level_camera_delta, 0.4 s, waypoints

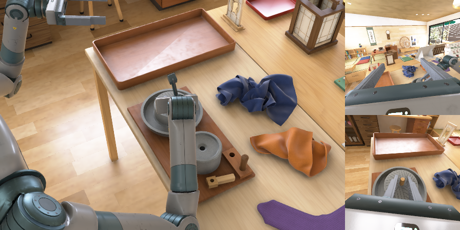R 2 1011 971, -10 64 76, 99 0 13, 32. L -218 739 1106, 99 7 7, 8 -6 -100, 128. Camera 1115, 0 75 66, 100 0 0

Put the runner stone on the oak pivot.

R506475485500495500500 L500500500500500500500
